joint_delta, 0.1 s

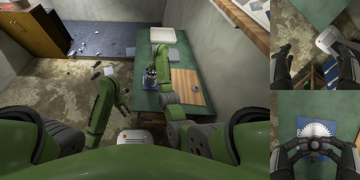R joints -5 15 45 54 131 134 -141, 615 -152 92, 14 2 -99, 10 -100 -1, 25, tips 18 -21 130, 18 20 130, -18 17 130, -18 -18 130. L joints -20 -62 88 94 109 165 166, 306 99 116, -1 -7 -100, -78 -62 5, 126, tips 18 74 147, 18 -74 147, -18 -74 147, -18 74 147. Torso joints 658. Base. Camera 97 1 708, 49 0 -87, 1 -100 0

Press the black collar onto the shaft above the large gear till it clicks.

R500505480499515478514485t500513493i500479488m500483491r500518490 L502504503492500500498500 B500500500
